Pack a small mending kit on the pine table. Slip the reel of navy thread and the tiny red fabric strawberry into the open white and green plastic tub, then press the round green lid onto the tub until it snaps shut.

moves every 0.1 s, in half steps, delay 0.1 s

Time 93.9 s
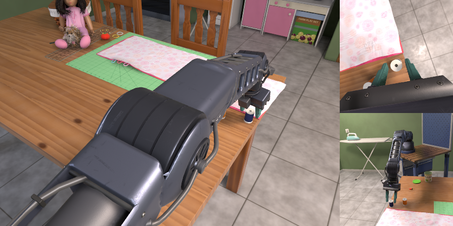C540 R567650429524593529577500436046e496563306

hold
hold
hold
R500500500500500500495
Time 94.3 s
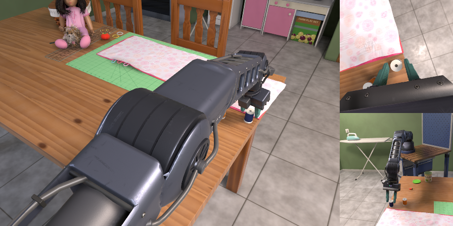C540 R567650429524593529577500436041e496563306

hold
R500500500500500500495
hold
R500498500500500500495
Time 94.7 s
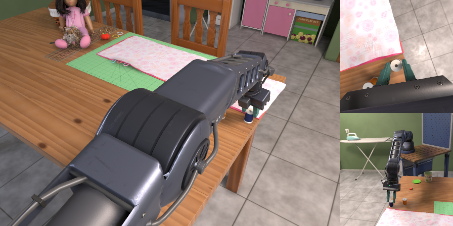C540 R567650429524593529577500436031e496563306

hold
R500498500500500500495
hold
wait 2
R498470498
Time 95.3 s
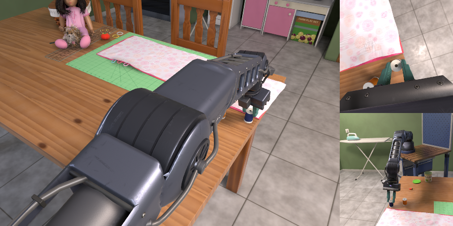C540 R567650429524593529577500436027e496563306

R492438495
R481402490
R463392483
R440394471498506502500
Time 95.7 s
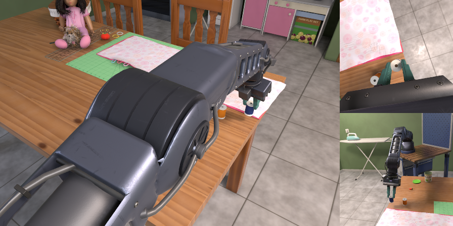C540 R564636428524593529576500436027e494549304

R419410459498512504500
R402438452496520506500
R392460445495522508500
R384482440495524508500
